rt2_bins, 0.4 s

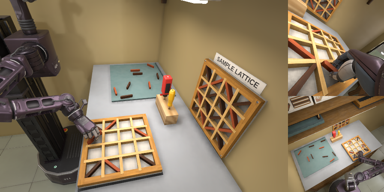R 332 -438 43, 17 -15 -97, 67 -71 23, 8, tips 13 28 105, 21 48 105, 5 49 106, -9 36 48, -18 34 44. Base. Camera 440 -889 614, 19 77 -61, 98 -21 5

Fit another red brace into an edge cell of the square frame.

0 129 128 126 143 147 129 255 128 128 128 128 128 128 128 128 128 128 128 128 128 128 128 128 128 128
